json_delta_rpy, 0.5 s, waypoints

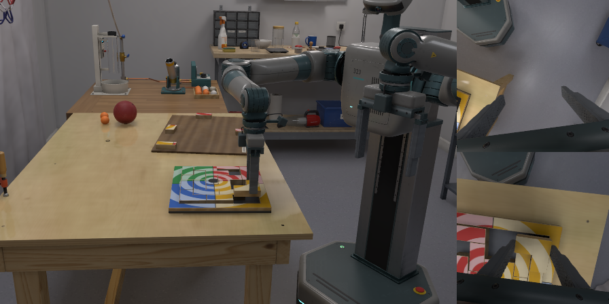R 653 17 66, -1 0 -100, 54 84 -1, 78. L 603 427 258, 0 0 -100, 0 100 0, 128. Base. Camera 1484 1032 620, -56 -76 -33, -81 58 2

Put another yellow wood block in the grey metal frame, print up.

{"right": {"position": {"x": 0.6, "y": 1.5, "z": -5.9}, "rotation": {"roll": 0.0, "pitch": -0.6, "yaw": 0.8}, "grip": 0.52}}
